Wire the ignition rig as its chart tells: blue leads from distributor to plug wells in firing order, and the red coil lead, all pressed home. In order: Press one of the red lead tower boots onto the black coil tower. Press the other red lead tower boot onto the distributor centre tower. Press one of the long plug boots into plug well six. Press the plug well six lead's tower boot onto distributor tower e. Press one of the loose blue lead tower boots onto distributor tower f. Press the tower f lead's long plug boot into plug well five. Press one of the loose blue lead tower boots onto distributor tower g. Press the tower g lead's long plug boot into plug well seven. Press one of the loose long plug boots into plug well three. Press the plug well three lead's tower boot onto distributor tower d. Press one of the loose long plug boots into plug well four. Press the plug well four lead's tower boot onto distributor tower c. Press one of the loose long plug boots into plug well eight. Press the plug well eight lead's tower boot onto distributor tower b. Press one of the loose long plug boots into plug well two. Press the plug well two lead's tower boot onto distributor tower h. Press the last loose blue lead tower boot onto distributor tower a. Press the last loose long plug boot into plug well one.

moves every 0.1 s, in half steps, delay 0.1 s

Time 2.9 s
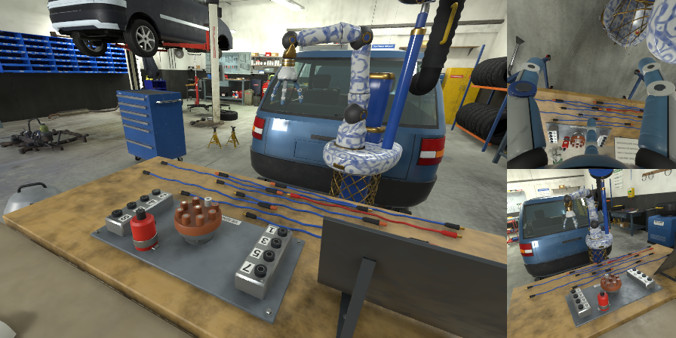C523 R533529532499600500571500429142t500418647i571541647m429541647e614460542

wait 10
R500494500
R500482500e500482500
R500466500e500464500
R500454500e500454500
R500446500e500456500
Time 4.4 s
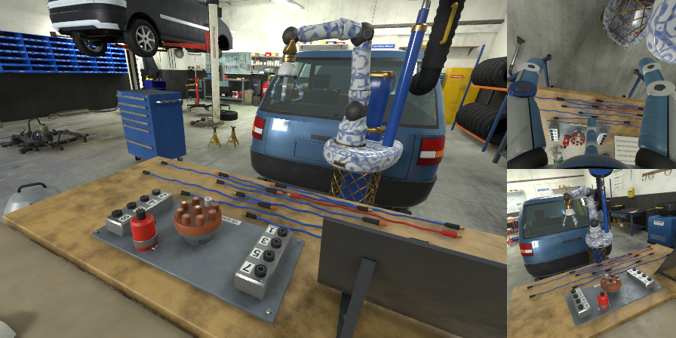C523 R532523532499600500571500429142t500418647i571541647m429541647e614454542

R500448500e500458500
R500458500e500458500
R500460500e500458500
R500462500e500458500
R500474500e500462500
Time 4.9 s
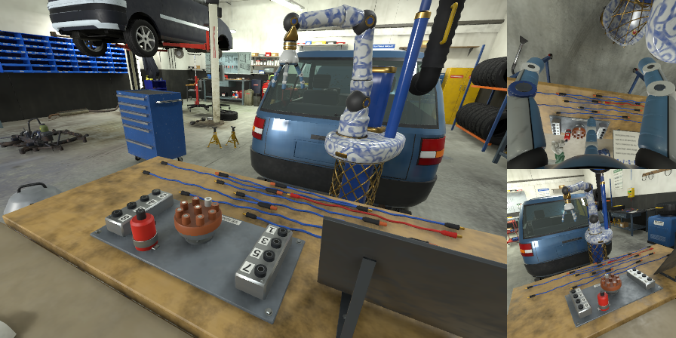C523 R532511532499600500571500429142t500418647i571541647m429541647e614443542

R500490500
hold
hold
hold
hold
B501499501
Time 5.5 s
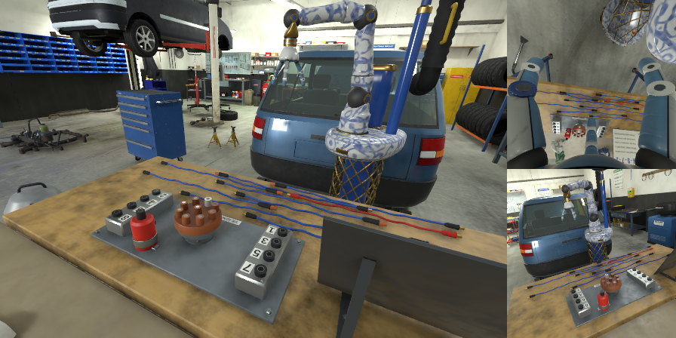C523 R532509532499600500571500429142t500418647i571541647m429541647e614440542

B504496503
B510491506
B516486510
B522481514
B528476518
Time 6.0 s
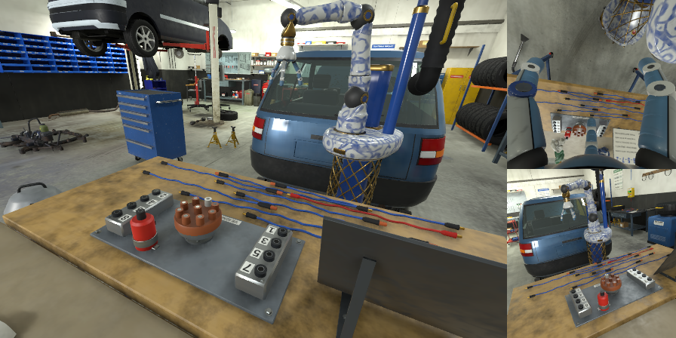C523 R526509529499600500572500431142t500418647i571541647m429541647e606440541

B533471521
B537468524
B541465526
B544462529
B547459530
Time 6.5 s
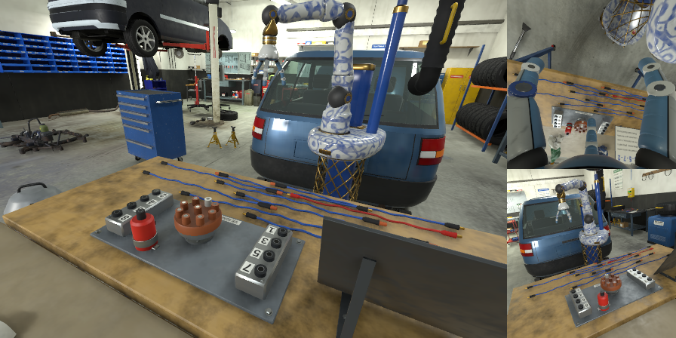C523 R504509518499600500578500437142t500418647i571541647m429541647e580440536

B549458531
B550458532
B550458532
B549458531
B547459530
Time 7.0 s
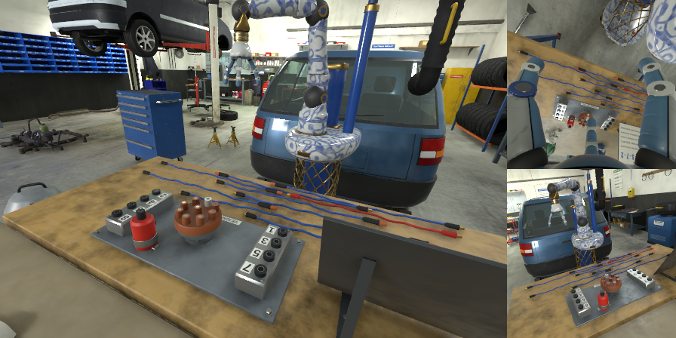C523 R475509499499600499585500447142t500418647i571541647m429541647e549440526

B545461529
B542464527
B538467524
B533471521
B529475519
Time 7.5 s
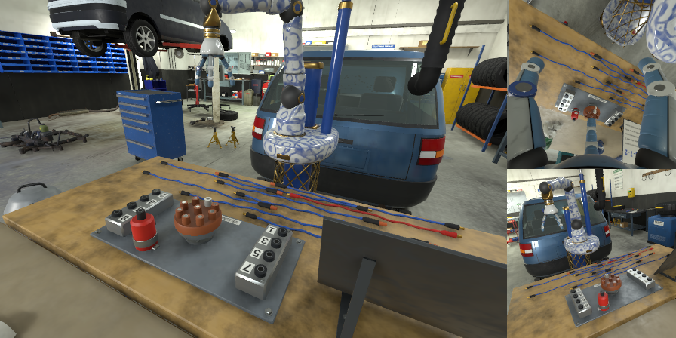C523 R451509480499600499590500456142t500418647i571541647m429541647e524440515

B524479515
B517484511
B511490507
B505495504
hold
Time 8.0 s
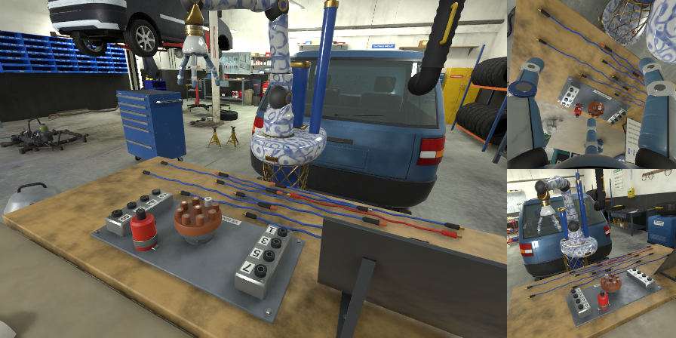C523 R442509471499600499592500460142t500418647i571541647m429541647e514440510

hold
hold
hold
R511500496500504498500t500504500i496498500m504498500
R524500490498510498500t500510500i492495500m508495500
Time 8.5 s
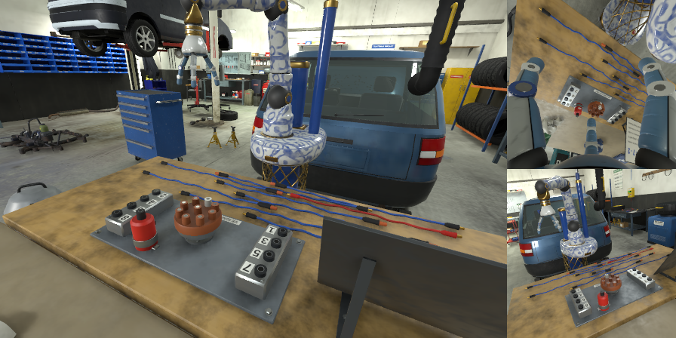C523 R442509471499600499591500459142t500418647i571541647m429541647e514440510

R544500482499518496500t500512500i490494500m510494500
R561498474497526493500t500510500i491495500m509495500
R584498464498536489500t500507500i491495500m509495500
R601500457496544487500t500505500i491495500m509495500
R612500453499548486500t500505500i491495500m509495500
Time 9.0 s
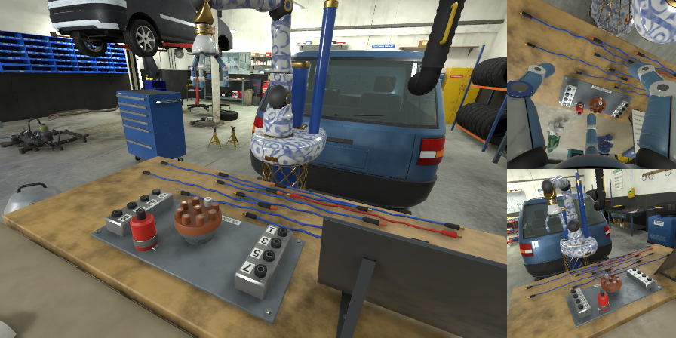C523 R458509464505600497579494439114t500434647i556532647m444532647e521440516

R616500452499548484500t500506500i491495500m509495500
R617500450499548484500t500507500i491495500m509495500
R617500450499548482500t500508500i490494500m510494500
R617500450502550480500t500508500i490494500m510494500
R617500448504550480500t500508500i490494500m510494500
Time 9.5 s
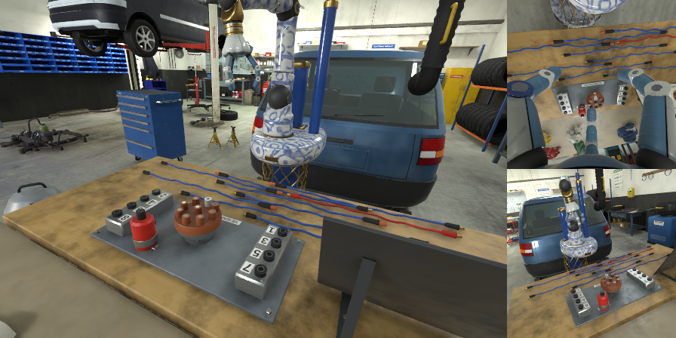C523 R489509450516598491543485411085t500445647i542524647m458524647e528440522

R617500448504548480500t500508500i489494500m511494500
R619500450504548480500t500509500i489494500m511494500
R619500450504548478500t500512499i489493499m511494499
R617502450506548479500t500512499i489493499m511493499
R615510450508546479500t500512500i495497500m505497500
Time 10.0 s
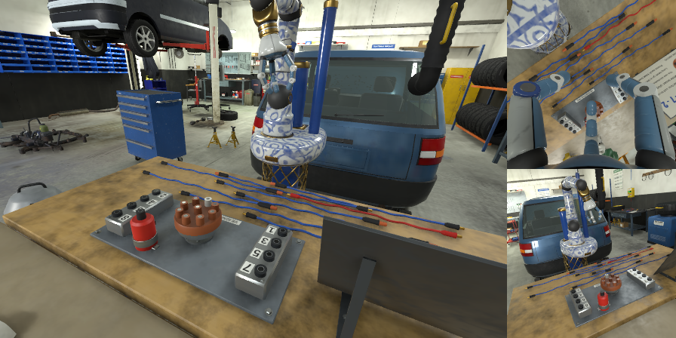C523 R521510436527595486497486401050t500460647i526515647m474515647e529440521

R612520451508546477500t500512500i496498500m504497500
R608534452509546475500t500512500i497499500m503498500
R604546454511546475500t500502499i494497498m506497498
R600558455511546475500t500509496i484491493m516491493
R597568457511546475500t500501500i500499500m501500500
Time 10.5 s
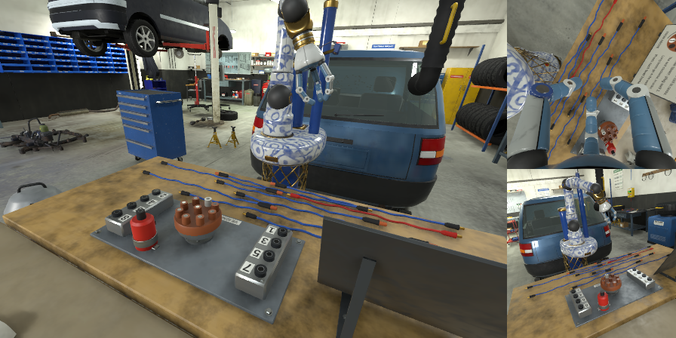C523 R550518423538590481455501411028t500474646i517510646m483510646e527440512

R597572459512546476500t500507499i495497498m505497498
R597572457514544476500t500497502i508504503m492504503
R597574457515544474500t500499501
R597574457515544474500
R597574459517542473500i502502501
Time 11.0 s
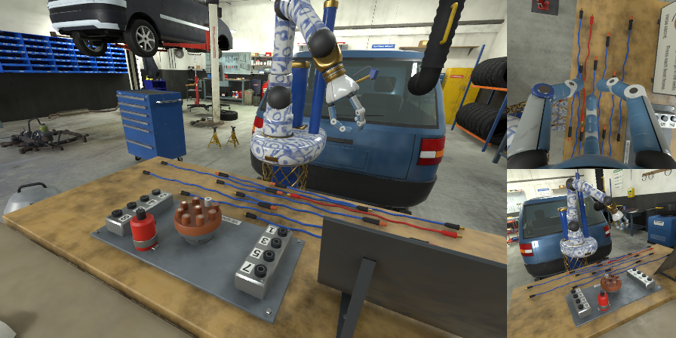C523 R576537411548584476426525438026t500478646i518510646m482510646e523444490

R597574459517540473500m499501501
R595574456519540473500
R597572457519540473500
R597572457521540471500
R597572457522540469500
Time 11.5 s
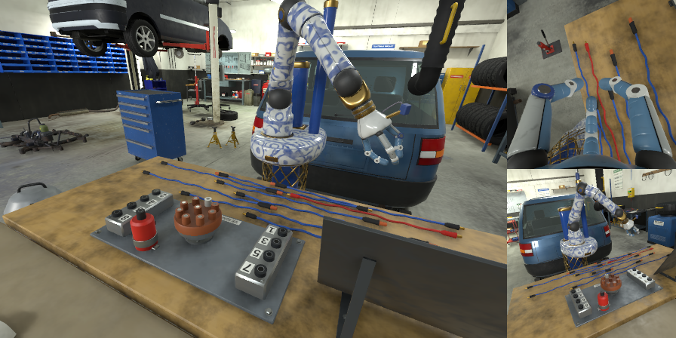C523 R602557400558576471419552474028t500478646i519511646m481511647e528458464

R598574455524538470500
R596574454523538472500
R589574457523534472500
R580572460521532473500
R565570465516526477500
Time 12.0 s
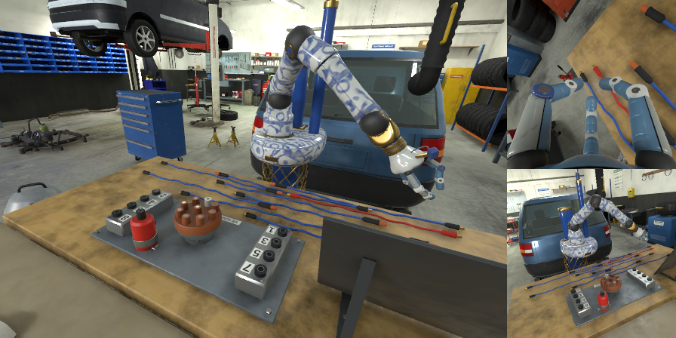C523 R627577389566568468432572514028t500478646i519511646m481511647e531487441

R550570472513520482500
R530560481508512489500
R516548489503508492500
R507534495501504496500
R501522496
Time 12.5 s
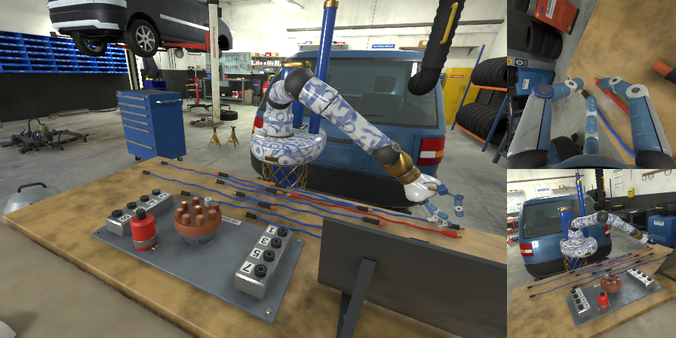C523 R637592384569563465444577529028t500478646i519511646m481511647e530510433

hold
hold
hold
hold
R500502500
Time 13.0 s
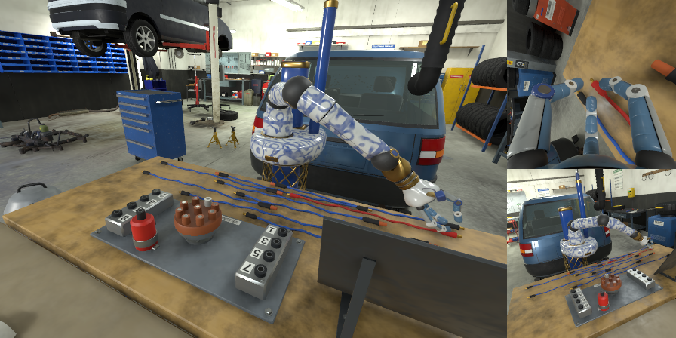C523 R637594384569563465444578529028t500478646i519511646m481511647e530512433

R502504500500498500500
R504506503502496502500
R506506503502496502500
R506506503500496502500
R506510503500496502500
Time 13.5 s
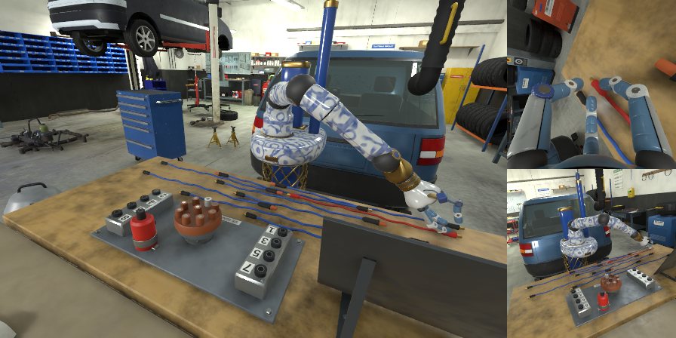C523 R638596384569564467442577528028t500478646i519511646m481511647e533510434

R506510503502496502500
R506508503502496502500
R504508501
R502510500
R502510500
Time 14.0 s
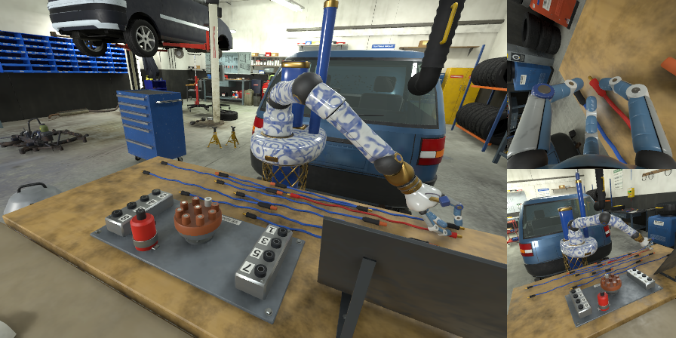C523 R639599385569565469440576527028t500478646i519511646m481511647e537510434

R500510500
R500510500
R500510500
R500510500
R500512498
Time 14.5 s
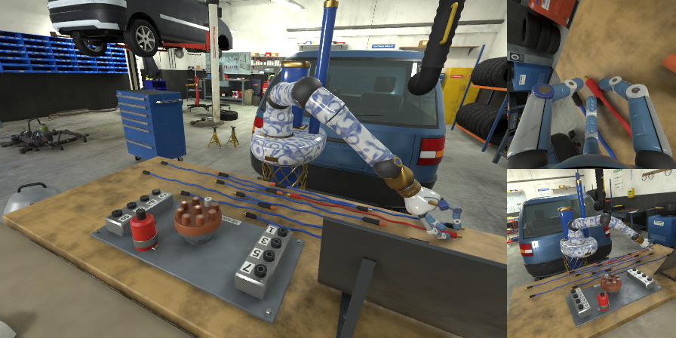C523 R639601385569565469440576527028t500478646i519511646m481511647e537512434

R500510498
R502510500
R500498500
Ri501503501
Rm500502500
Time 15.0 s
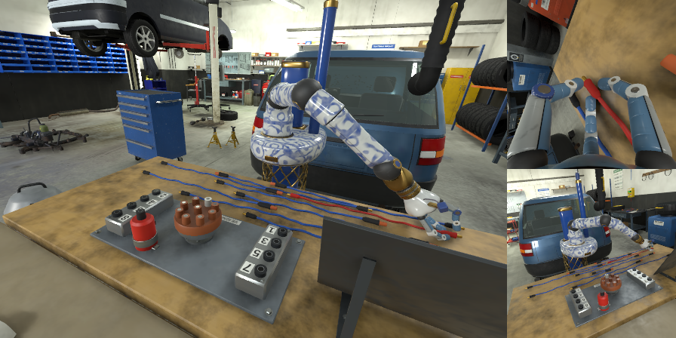C523 R639602384569565469440576527028t500478646i518510646m481510647e537513434

Ri501501501
hold
hold
R504500503t500505500i496498500m505497500
R508502503t500510500i491495500m509495500
R508508503i493496500m507496500
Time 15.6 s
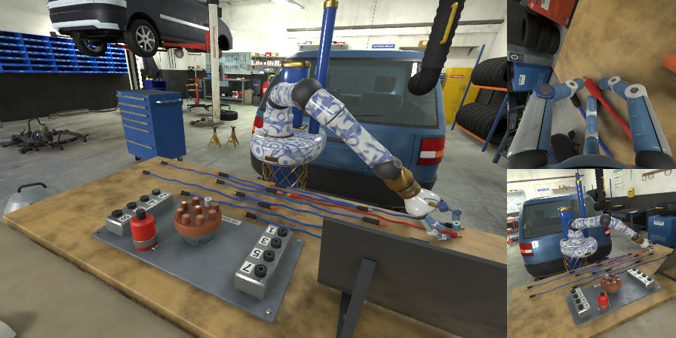C523 R640602385569565469440576527019t500483646i515509647m485509647e538513434

R502512500t500503499i494497498m505497498
R500510500t500504497i489496494m510496494
Rt500509494i483494490m516494490
hold
Ri484496491
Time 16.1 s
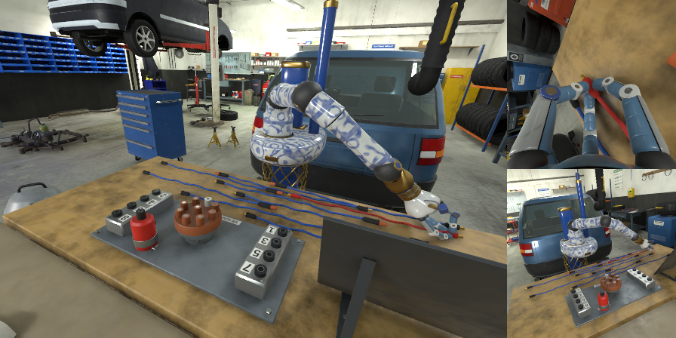C523 R640604385569565469441576527010t500488644i513503645m487503645e538515433

hold
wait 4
R500488500
R500472500
R500462502t500506497m516496492
R499464504
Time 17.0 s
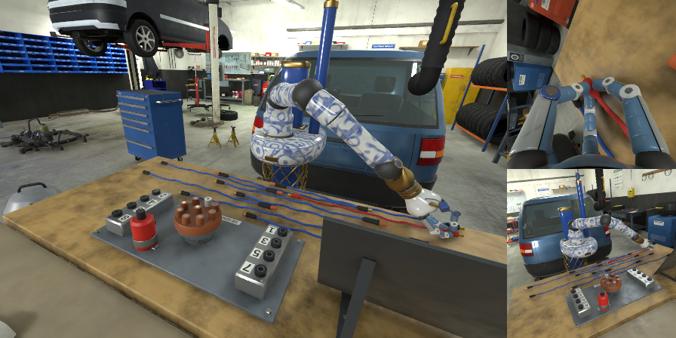C523 R640600385569565469441576527010t500489644i513503645m487504645e538510434

R500478500
Rm516495491
hold
Ri483496491
hold
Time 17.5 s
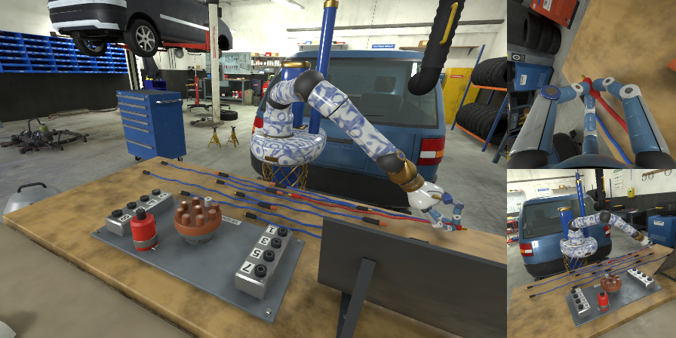C523 R640596385569565469440576527010t500489644i513503645m487504645e539507435

hold
R496494501500498502500
R490488500497498504500
R476480500495496505500
R458476496491494506500
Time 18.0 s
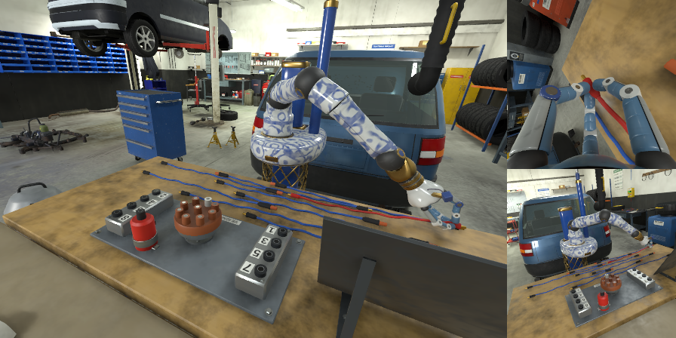C523 R638594385568566469438575524010t500489644i513503645m487504645e538503436

R440468495486490512500
R426464495483488515500
R416464495481486517500m517496491
R408464494478484518500
R404464493478482518500
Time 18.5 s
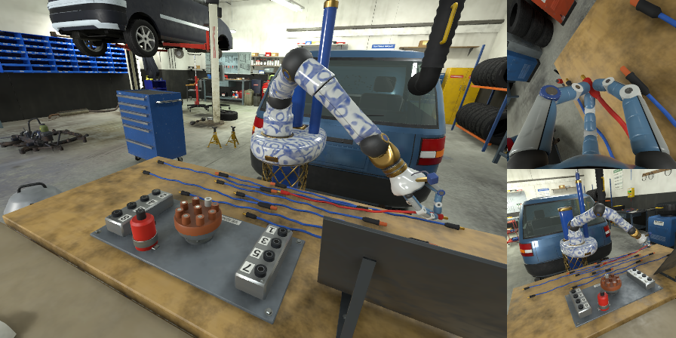C523 R618585383563569465427568505010t500489644i513503645m487504645e526489439

R404464493480482519500i483497491
R404464493480484521500
R404462493480484521500
R404464493482482521500
R404464493482482521500t500505498
